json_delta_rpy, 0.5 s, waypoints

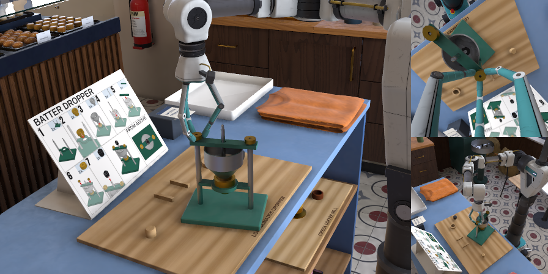R 518 49 227, 1 0 -100, 79 61 0, 21, tips 0 -16 198, 16 9 199, -14 9 199. Base. Camera -232 905 765, 58 -69 -43, -78 -63 -5

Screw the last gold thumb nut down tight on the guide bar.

{"arm": {"position": {"x": 0.3, "y": 1.0, "z": 1.1}, "rotation": {"roll": 0.0, "pitch": 0.2, "yaw": -37.3}, "grip": 0.18, "thumb": {"thumb_x": 0.0, "thumb_y": 27.7, "thumb_z": -11.8}, "index": {"index_x": -40.1, "index_y": -21.0, "index_z": -21.0}, "middle": {"middle_x": 37.0, "middle_y": -23.0, "middle_z": -21.0}}}
